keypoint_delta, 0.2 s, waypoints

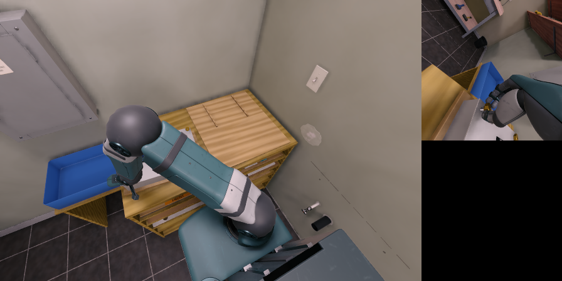R -411 766 318, -5 92 39, -99 -1 -10, 15, tips 14 32 124, 21 63 125, 4 63 125. Base. Head -24 54. Camera 870, 0 81 59, 100 0 0

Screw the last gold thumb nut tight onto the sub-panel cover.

R499504499486500499516500502t504515495i499492498m501495498 B500500500 E500500
